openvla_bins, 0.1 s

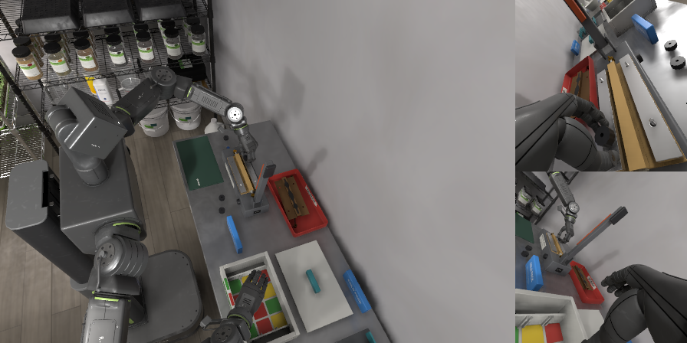R -23 342 912, 11 20 97, 37 -92 15, 81, tips 13 -11 103, 18 89 104, 3 89 105, -11 90 102, -24 88 86. L -50 -63 1345, -8 57 81, -63 -66 40, 31, tips 13 -18 104, 21 -62 105, 6 -62 105, -9 -35 48, -18 -34 44. Base. Camera 1978, 7 -59 -80

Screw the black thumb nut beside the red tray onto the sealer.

128 128 128 128 128 128 255 128 128 128 128 128 128 128 128 128 128 128 128 128 128 128 128 128 128 130 113 108 101 128 128 128 128 129 128 127 129 128 128 129 129 128 128 128 128 128 128
